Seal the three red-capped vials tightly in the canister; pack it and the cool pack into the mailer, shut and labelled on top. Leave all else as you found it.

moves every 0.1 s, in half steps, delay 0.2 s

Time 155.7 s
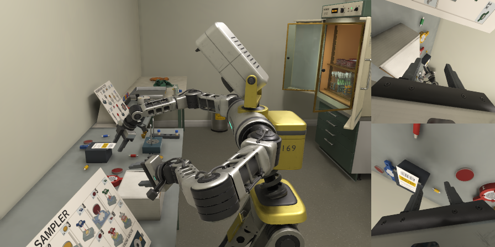C517 R411642620448584515544542420055e510583626 L457617492426533558459409500060e515580392

R473504547462558531500
R477508543461556530500
R480504541459554529500
R483504538456554530500
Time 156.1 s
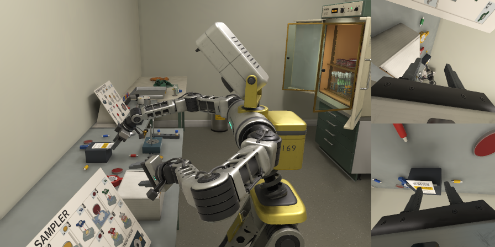C517 R405644630438576518497521402055e509587625 L457617492426533558459409500060e515580392

R487502534455552532500
R495500530454550531500
R501498526452548531500
R507498520451546532500
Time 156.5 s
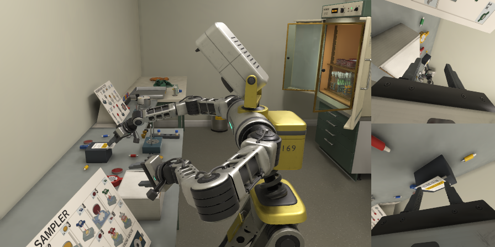C517 R401644638429568521458484410055e510591625 L457617492426533558459409500060e515580392

R512496513449544532500e528510517
R520494510447544533500
R526492504447542533500
R535492498446540535500
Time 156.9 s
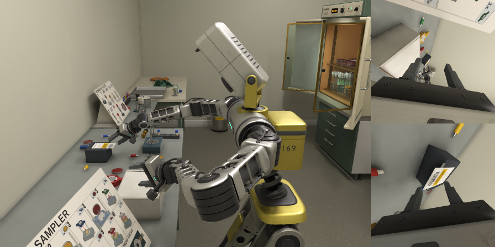C517 R403644642422558523441444442055e515594628 L457617492426533558459409500060e515580392

R541488494444538534500
R547486490441536535500
R545486489447532533500
R528492494466520521500
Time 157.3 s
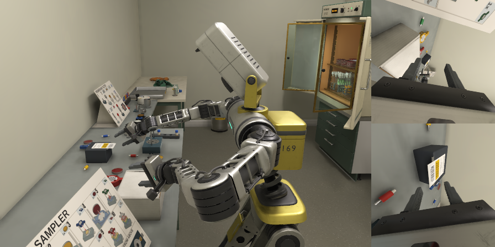C517 R411641642416548525448415488055e526598633 L457617492426533558459409500060e515580392

hold
hold
hold
hold
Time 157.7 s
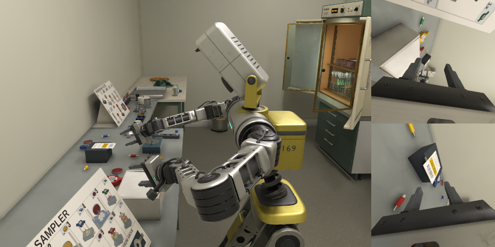C517 R416640641413542526460409512055e534600635 L457617492426533558459409500060e515580392

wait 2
Re501508498
Re504520495
Re507528492
Re505530491
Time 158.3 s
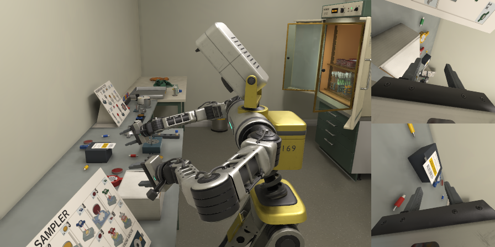C517 R416640641413542526460409512055e534601635 L457617492426533558459409500060e515580392

Re506532490
Re504532489
Re505532487
hold
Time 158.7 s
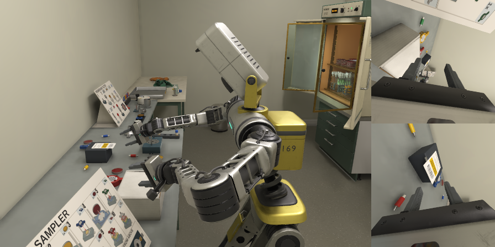C517 R416640641413542526459409512055e535607633 L457617492426533558459409500060e515580392

hold
hold
R504500500
R507500498498498499500
R505500498
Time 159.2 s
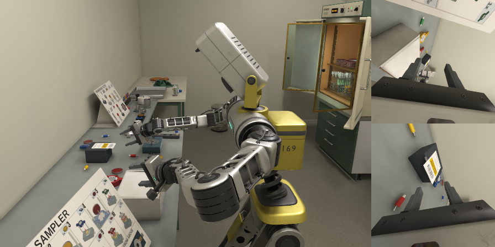C517 R416640641413542526459409512055e536611632 L457617492426533558459409500060e515580392

R503500499500498500500
R501502498
hold
R494502500
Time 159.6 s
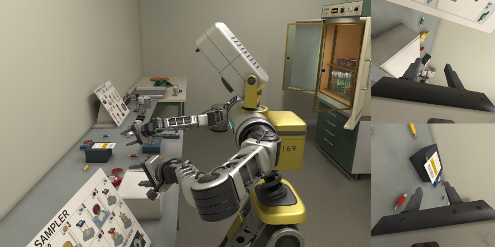C517 R417640640413542525459409512055e537611632 L457617492426533558459409500060e515580392

R467512502
R442524501
R434526500
R444520500
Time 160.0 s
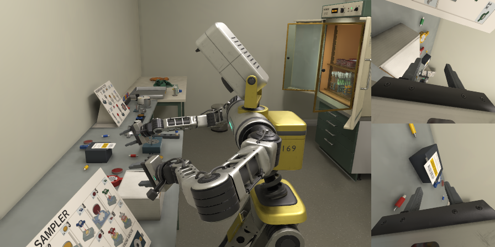C517 R415641641413542525459409512055e534612631 L457617492426533558459409500060e515580392

R460514499
R474510501
R487504499
hold
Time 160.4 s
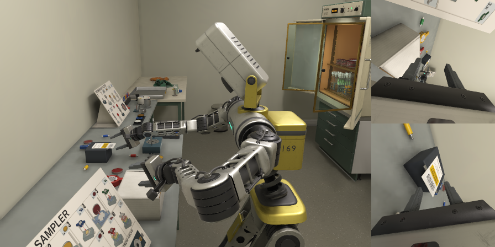C517 R403646640413542525459409512055e522616623 L457617492426533558459409500060e515580392

hold
hold
R501500503500500500460
R499500502500500500460
R500500500500500500460
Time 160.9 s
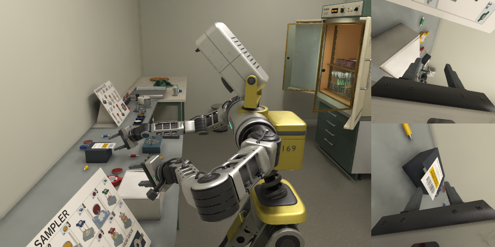C517 R401646640413542525459409512055e520616622 L457617492426533558459409500060e515580392

R501500498500500500486
hold
hold
R513496499
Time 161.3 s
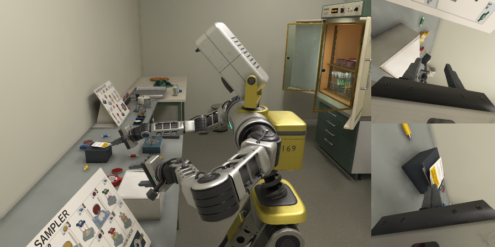C517 R401646640413542525460409511000e520616622 L457617492426533558459409500060e515580392

R528490500
R536478501
R537470499
R541458499
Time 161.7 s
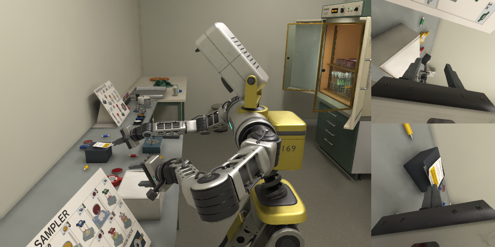C517 R404645640413542525459409511000e524616624 L457617492426533558459409500060e515580392

R545448500
R545440500e544454536
R543436500
R545436500
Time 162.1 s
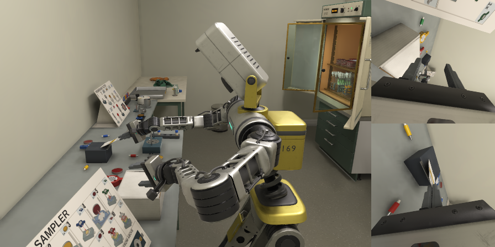C517 R413636640413542525459409511000e533612631 L457617492426533558459409500060e515580392

R543440500
R526462499
hold
hold
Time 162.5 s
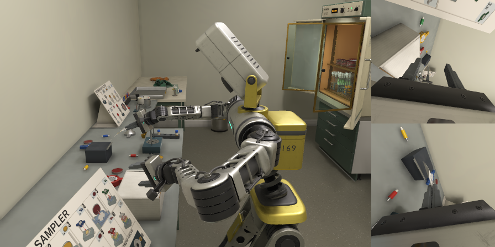C517 R422623640413542525459409511000e542600637 L457617492426533558459409500060e515580392

hold
R506492446501490498500 L455500517511484476470
R511486393500480494500 L410500534523468453500
R511484371501476492500 L405498545528460444500
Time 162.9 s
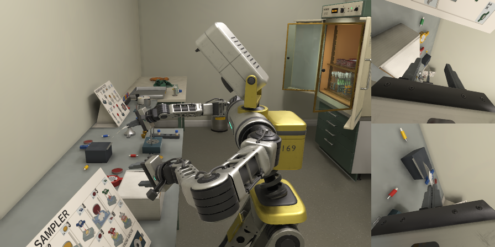C517 R423621640413542525459409512000e542599638 L457617492426533558459409500060e515580392

R513484372501474492500e481506495 L428498543529456447500e427466577
R516484371501472492500e477508493 L454496540528452449500
R516484371499470491500e470516488 L473496541528448451500
R518486370499468491500e465522484 L490498541526446454500
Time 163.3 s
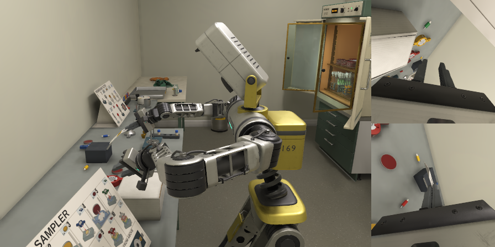C517 R426618615412547511453412504000e540599637 L439617500427551546433432469030e498573407

R520488371500464494500e463518484 L504500540525444458500
R525490370500460494500 L515500538524442460500
R527490369500456494500 L527498541523438464500
R530492368498452495500 L547496540519436467500e474488578
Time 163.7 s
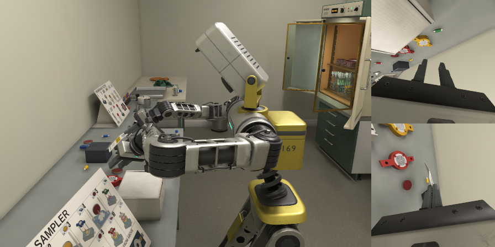C517 R430615587415552490449415492000e533603634 L436617509433568529436466431030e488570423

R533494369497448497500 L567496539519434469500e480486580
R540496370496444499500 L591494537517434472500e485488578
R544498371496438500500 L603496533515438478500e490492576
R548504388492432503500 L567498520507460488500
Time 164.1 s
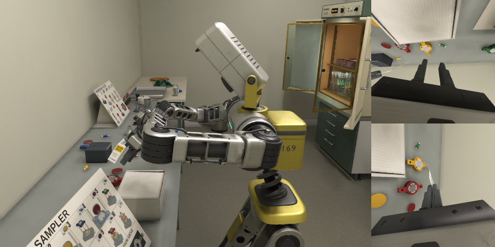C517 R436613562424555465450416477000e525607629 L443616516441580513465489407030e482569439

R552512411489428506500 L523500507
R552522454488430508500
R552528494486434509500
R535518509488456508500
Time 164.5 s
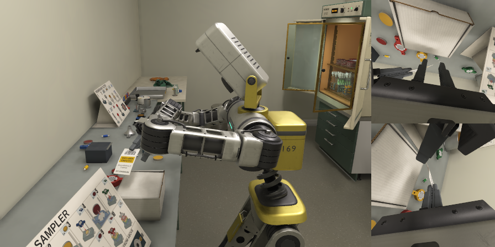C517 R447614535453551428470414459000e519610625 L460615522450586500499499400030e481568450

R513506505493482506500
R503500499
hold
hold
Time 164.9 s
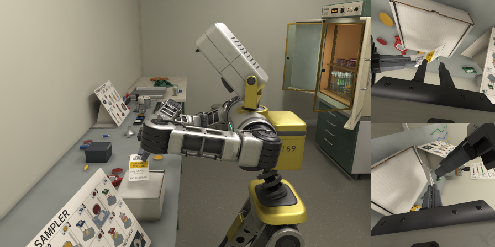C517 R455618534476542413489409459000e523614625 L460615522450586500499499400030e481568450

R502520501
R502542501
R501552503
R501548503
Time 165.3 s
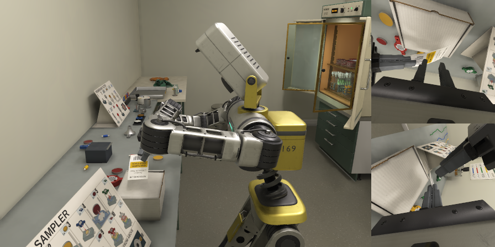C517 R455619534476542413489409459000e523614625 L460615522450586500499499400030e481568450

R502542507500502500500
R501538509
R500536511
R501536509 L500502500
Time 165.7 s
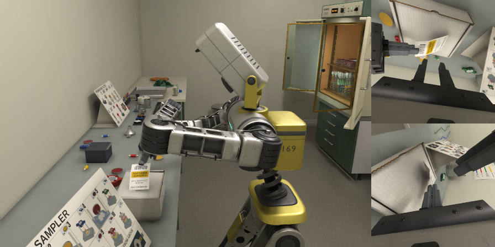C517 R455630535475542413489409459000e526618624 L460615522450586500499499400030e481568450

R499536508 L496516499
R501536509 L494536500
R500524506 L491548501
L491550501
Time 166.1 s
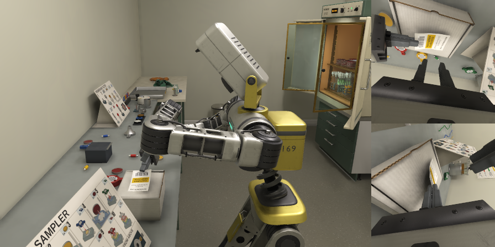C517 R455638537475542413489409459000e529620624 L459617522450586500499499400030e481568450

R500500500 L491550501
L490548498
L490548498
L490548498
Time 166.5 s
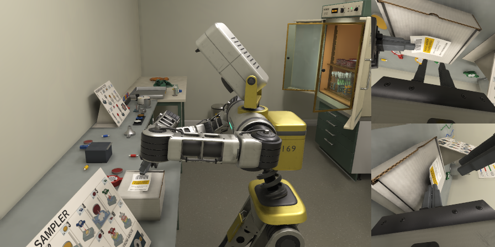C517 R455641538475542413489409459000e530621624 L457627522450587500499499400030e480574450

L493544502e499520504
L496536500e500514500
L497528501e500512500
L498522499e500510500
